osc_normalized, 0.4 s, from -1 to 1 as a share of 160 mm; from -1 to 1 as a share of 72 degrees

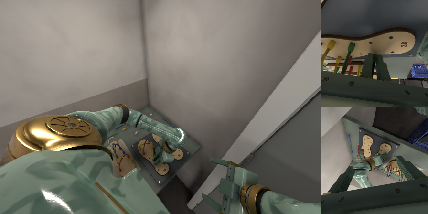R 310 37 240, 17 63 -76, -83 -32 -45, 100. L 272 273 43, -47 27 -84, -50 -86 1, 11. Base. Head 46 39. Camera 106 61 641, 54 56 -63, 72 -70 0

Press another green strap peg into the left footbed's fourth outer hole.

[0.000, 0.000, 0.000, 0.000, 0.000, 0.000, -0.82, -0.009, 0.000, -0.074, 0.000, 0.000, 0.000, 1.00, 0.000, 0.000, 0.000, 0.000, 0.000]
